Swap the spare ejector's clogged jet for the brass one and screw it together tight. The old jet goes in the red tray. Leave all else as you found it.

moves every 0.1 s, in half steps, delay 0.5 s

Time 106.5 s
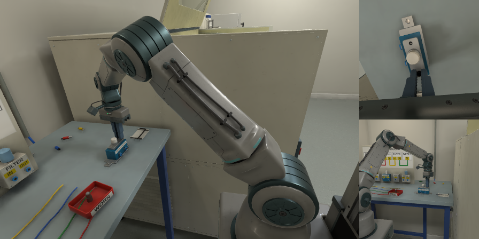C526 R435599415500600500418500557008e482510346

R500500500500518500500
hold
hold
R500500500500500500510
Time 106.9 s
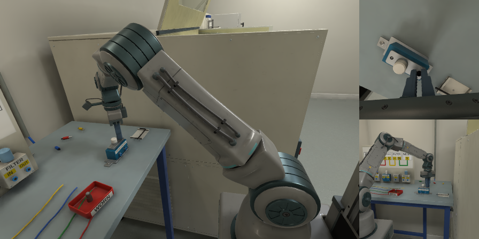C526 R435599415500600500479500598008e478513343

R500500500500500500508
hold
hold
R500500500500492500500
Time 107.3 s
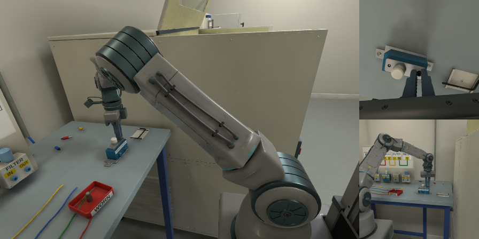C526 R435599415500600500491500600008e477513342

R500500500500456500500
R500500500500418500500
R502500500500398500500
R500498500500394500500
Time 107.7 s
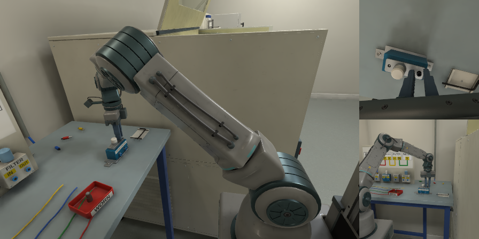C526 R435599415500600500491500600016e477513342

R500500500500394500500
R500500500500396500500e517490514
R502500500500396500500
R500500500500394500500
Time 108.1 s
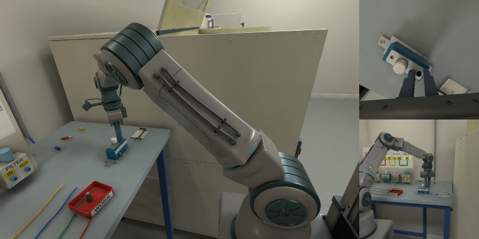C526 R435599415500600500443500582016e480511345

R500498500500394500500
R500500500500394500500
R500500500500394500500
R500500500500394500500
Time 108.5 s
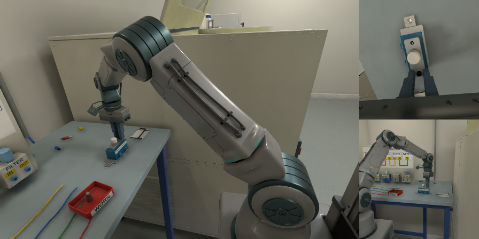C526 R435599415500600500402500518016e484508349

R500498500500396500500
R500500500500396500500
R500500500500394500500
R500500500500394500500
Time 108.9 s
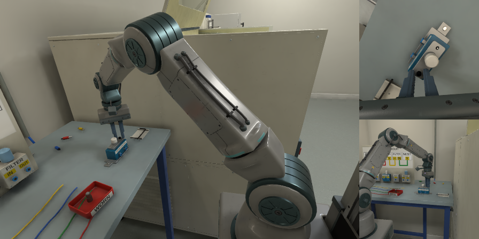C526 R435599415500600500418500442016e489506354

R500500500500396500500
R500500500500396498500
R502500500500394498500
R502500500500394500500
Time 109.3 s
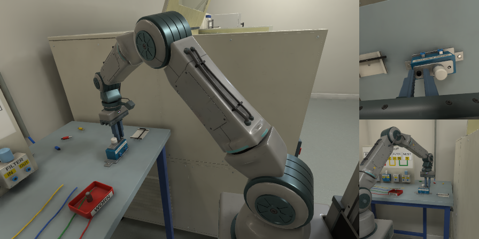C526 R435599415500600500483500401016e493505358

R500498500500394500500
R500498500500394500500
R500500500500396500500
R500502500500396500500
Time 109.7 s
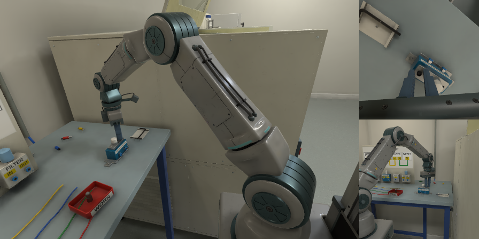C526 R435599415501600500558500419016e497505363

R500500500498394500500
R500500500498400500500
R500500500500428500500
R500500498500458500500
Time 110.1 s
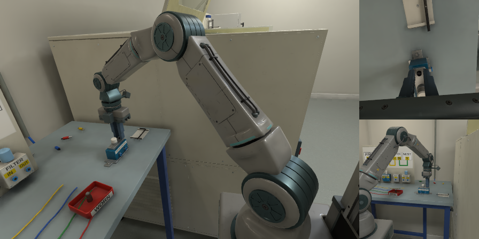C526 R435599415500600500599500484016e501505367

R500500498500482500500
hold
hold
R500500500500500500484
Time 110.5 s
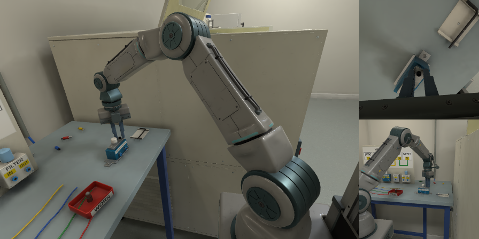C526 R435599416500600500586500551016e504506372

hold
hold
hold
R500500500500508500500
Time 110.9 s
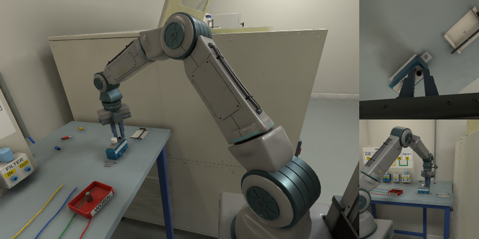C526 R435599415500600500582500558016e505506372

R500500500500544500500e487496485
R500500500500584500500
R500500500502602500500
R500500500502604500500
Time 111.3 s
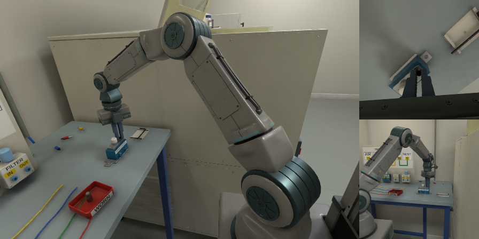C526 R435599415500600500582500558008e505506372

R500500500500606500500
R500500500500606500500
R500500500500606500500
R500500500500604500500
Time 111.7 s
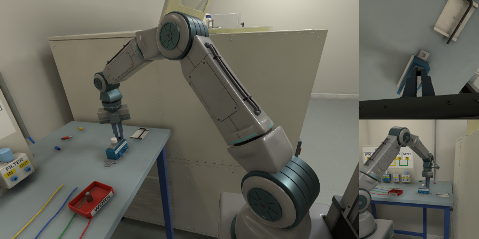C526 R435599415500600500600500510008e502505368

R502500500500604500500
R502500500500606500500
R502500500500606500500
R502500500500606500500
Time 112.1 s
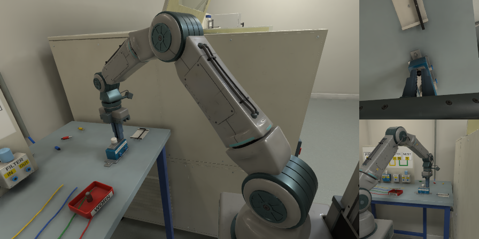C526 R435599415500600500577500436008e498505364

R502500500500604500500
R502498500500604500500
R502498498500606500500
R500498498500606500500
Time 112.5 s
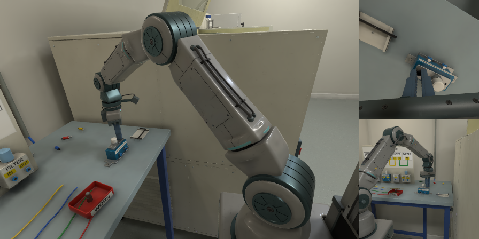C526 R435599415500600500509500400008e494505359

R500498498500604500500
R500498498498604500500
R500498498498606500500
R500498498500606500500e474512475
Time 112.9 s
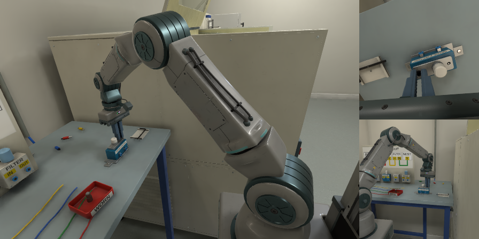C526 R435599415500600500435500424008e491506355

R500498498500604500500
R500498498500604500500
R500498498500606500500
R500498500500606500500
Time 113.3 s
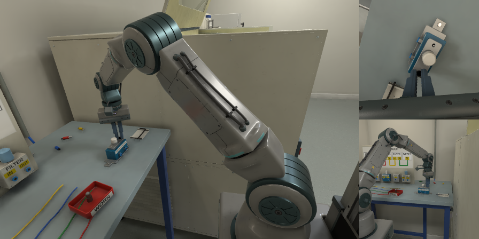C526 R435599416500600500400500492008e487507351

R500498500500606500500
R500498500500600500500
R500498500500572500500
R500498500500542500500
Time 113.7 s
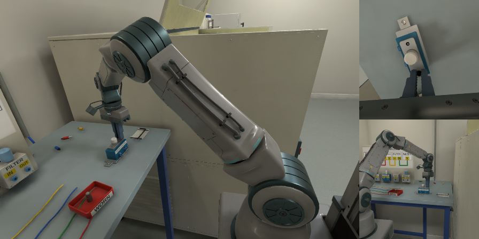C526 R435599416500600500424500565008e482510346

R500500500500520500500
hold
hold
R500500500500500500510
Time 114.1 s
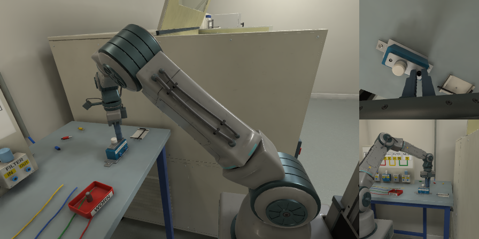C526 R435599415500600500482500598009e478513343

R500500500500500500507
R502496500
R502476500
R502458500500494500500
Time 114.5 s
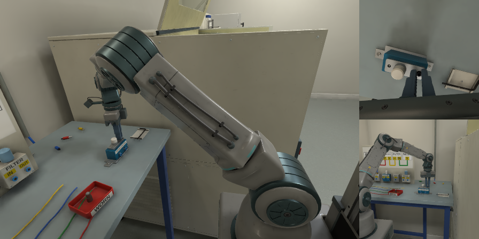C526 R435599415500600500491500600009e477513342

R509458507498466500500
R516470518496436500496
R520486522494414497500
R520498522494404495500
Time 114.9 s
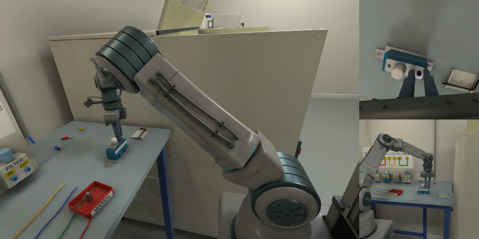C526 R435597415500600500491500600016e478513342

R520502520494400495500e509504529
R520504520497400494500e510502525
R518504520497400494500e512500523
R518502520497400494500
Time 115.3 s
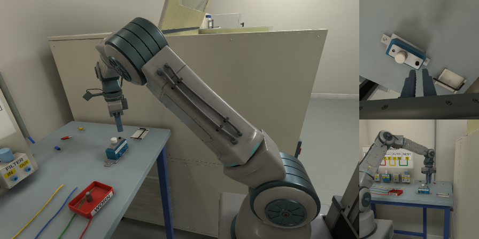C526 R438590418501600498451503587012e482510347

R518504520499400494500
R516502520501400492500
R514502520503400492500
R514502520505400494500
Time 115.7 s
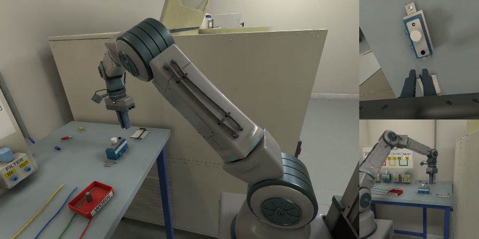C526 R442591423508600498405508531012e485510353

R514504520505400494500
R512502519505400494500
R510506519506400497500
R510506519506400499500
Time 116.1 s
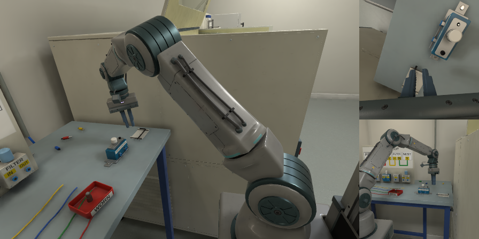C526 R446592427512599506410513458012e488508355

R510506517506400499500
R508510517508398499500
R506512517508398501500
R507514515506400503500
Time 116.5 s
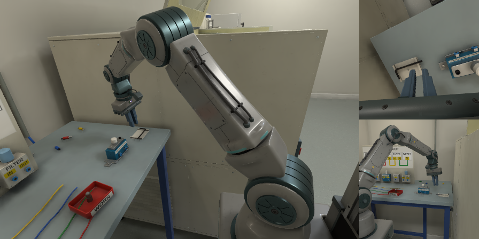C526 R448593431507598517463518409012e495503356

R509516513506400505500
R509520513506402505500
R509524511504410504500
R507530511502426504500
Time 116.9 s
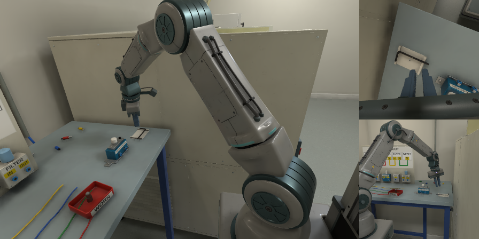C526 R450595435492597522536523410012e506499361

R505532507502456504500
R502532500500484502500
R500520498
hold
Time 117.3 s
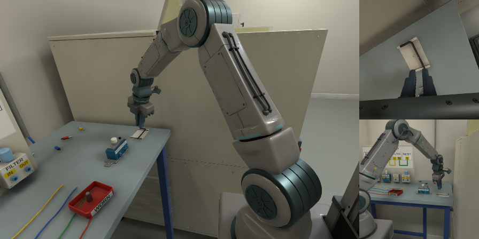C526 R452599438476596513585528455012e517500372

hold
hold
R494512501500498500500
R490522503
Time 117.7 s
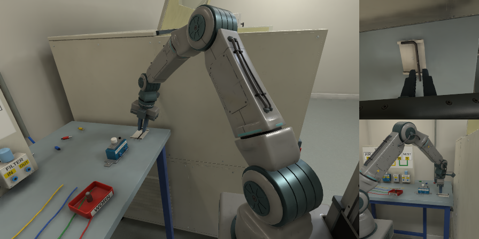C526 R453605439472596508592529473012e520503378

R490524503500498500500
R494518501
R496514500
R496512500
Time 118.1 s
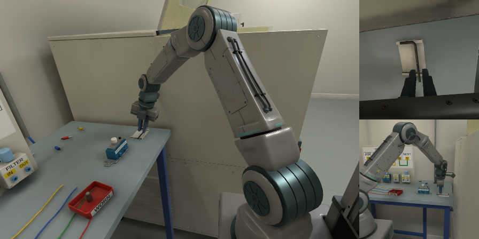C526 R452606439472596508592529473012e520504378

R498508500
hold
R500500500
R500500500500500500488
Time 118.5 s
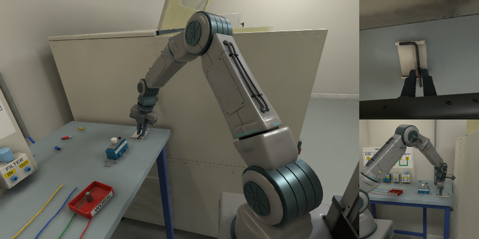C526 R451610439472596508592529474012e518506380

hold
hold
hold
hold
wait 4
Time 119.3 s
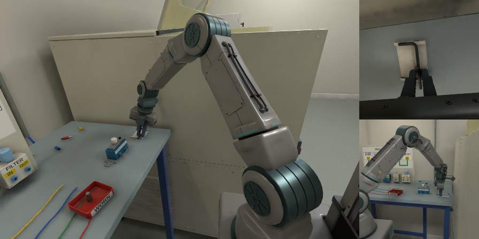C526 R450611439472596508592529474012e518507381

hold
R500498500504500517500
R500492498509500531500
R502476498508498523500
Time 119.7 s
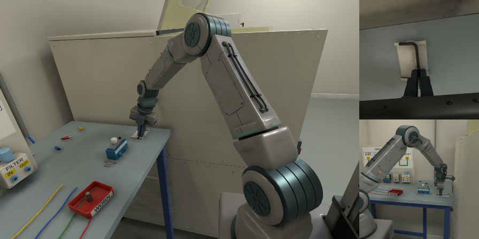C526 R450611439472596508592529474005e518507381

R500462496502492504500
R499466490496476481500
R504474484493460467500
R508480485496452459500
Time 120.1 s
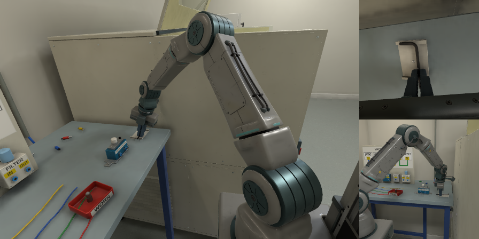C526 R450611439461592511588540475004e524505381

R509484487500448456500
R509484489504448456500
R509484491508448457500
R509482493514448457500
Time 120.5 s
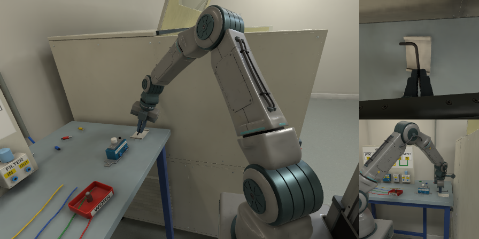C526 R451604437468595503594532491004e523504380

R507480495518446460500
R506480497520448460500
R504480498524448462500
R502478500529448467500
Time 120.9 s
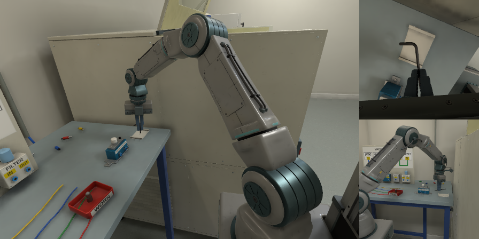C526 R453600435500600500596500529004e513508379

R500474498531446471500
R496474496531444475500
R493476493530442481500
R491480493527440487500
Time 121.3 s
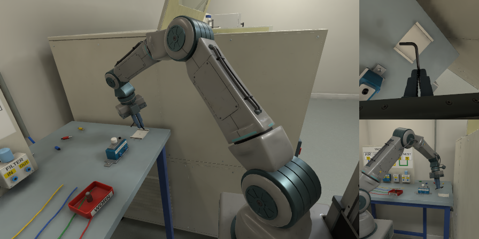C526 R454596434526594520572467561004e505507373

R490484495525438492500
R488488495522436496500
R486488495522436498500
R485488492522438500500
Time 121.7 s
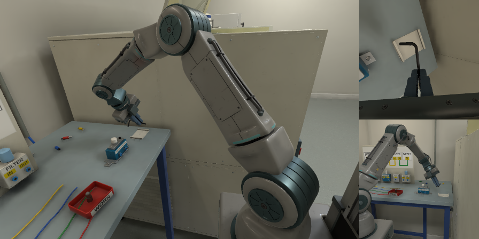C526 R453591433527581553535441573004e504501362

R485488490520440502500
R485490490518444504500
R489492491518450506500e542488506
R487492489515452508500e551494529
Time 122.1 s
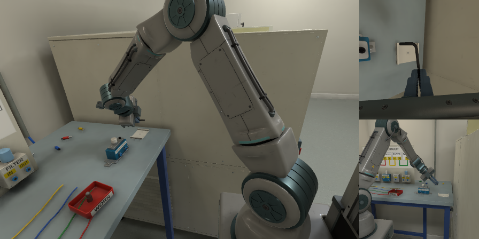C526 R451588432500568573498427568004e510493353

R487492489515452508500e557498538
R485492486513452509500e552502541
R487504487509466507500e538508544
R493516491506482505500e524514545
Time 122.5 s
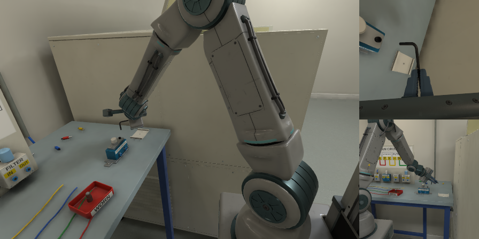C526 R448586430467557575474418551004e518489350

R496514498e513514531
hold
hold
hold
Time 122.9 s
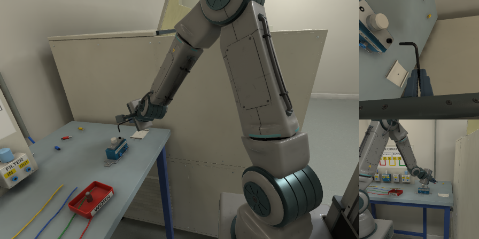C526 R446585427442549565466413535004e528489359

R496510502500502500500
R496518504
R496520504
R500514502
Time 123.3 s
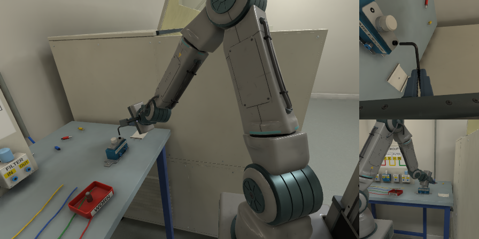C526 R445587426440547564466412533004e530491362

R500508498
hold
hold
hold
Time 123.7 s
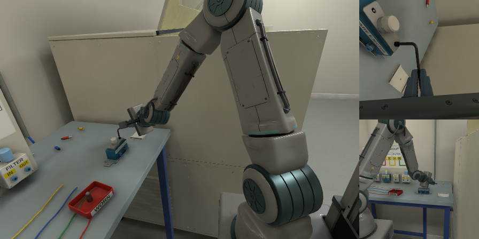C526 R444590427440547565466412533005e528492365

R500502500
hold
R502502500500502498500
R504502498500504498500
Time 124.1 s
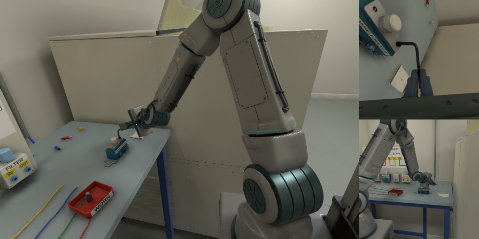C526 R445590427440547565467412533004e528493366

R507502495500506498500
R507504495500508498500
R505504494500510498500
R502502496500514500500
R505502494500518500500
R507502491500522500500
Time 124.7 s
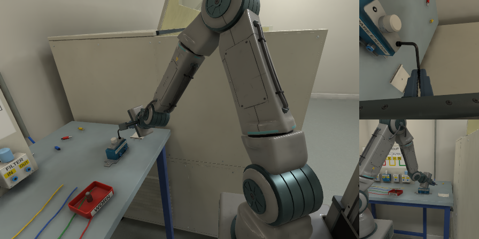C526 R445590426442547566467412534004e527492365

R507502491500524500500
R505502490500524500500
R507500489498528500500
R508500485500532500500
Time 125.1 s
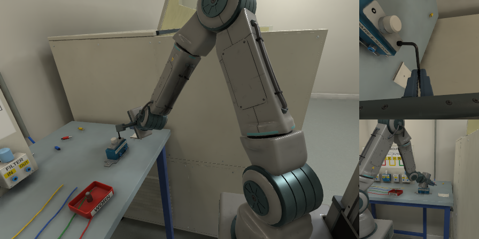C526 R446591425449547572471412537004e524492362

R506498482500536500500
R506500482500536502500
R504500482500536502500
R504500480500536502500
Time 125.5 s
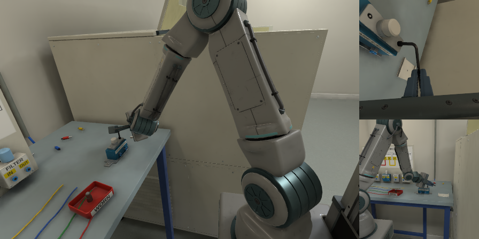C526 R448591423464547580478412542004e519492359

R502500480498536502500e469518507
R500502480498532502500
R499500486500520502500
hold
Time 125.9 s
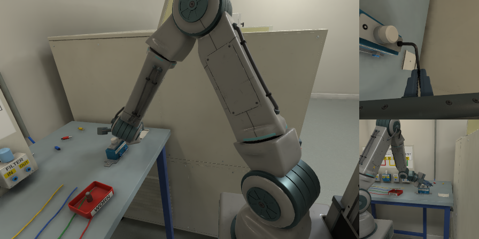C526 R449591420487547588490412546004e511494357

hold
hold
R498500500
R498500502
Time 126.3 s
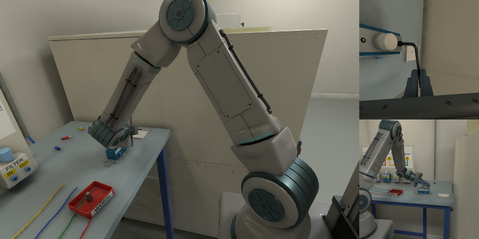C526 R450591417507547588500412547004e505498358

R498500504
R498502504498498502510
R497510508494484503509
R501518512487470505500
R509516511478476502500
R509512509468488499500
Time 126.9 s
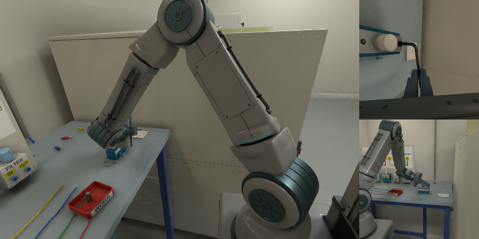C526 R450591417507547588501412547004e505498358

R502510504462498496500
R500506498462504496500
R501508488464508498500
R502510482468514499500
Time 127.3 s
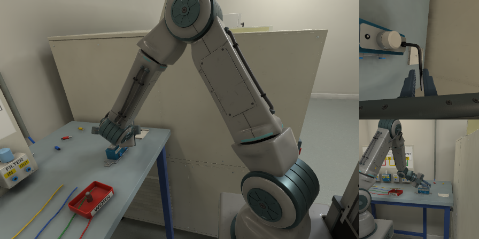C526 R451594419493555583495417555014e511495358

R500508478472520499500
R501508474476524500500
R499508472480528500500e492514521
R497508472484532500500
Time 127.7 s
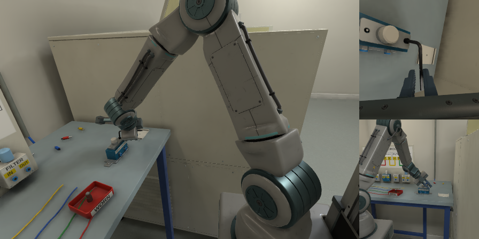C526 R451595418495576565495435576015e517493359

R493508471484532502500
R491506471484532502500
R489506471488534503500
R487506473492534503500
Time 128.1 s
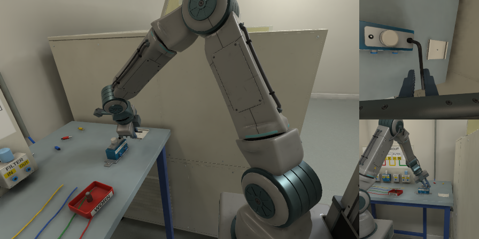C526 R451596415505586551509449585016e517494362

R485506472496534504500
R483506472498536502500
R481506472498536502507
R478508476500536502500
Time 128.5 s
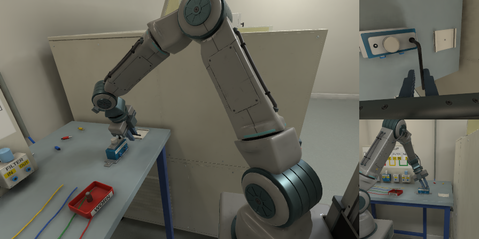C526 R450596410515590540531457585016e514497365

R476508476500536502500
R474508475500536502500
R474508479500534502500
R472508479500534502500
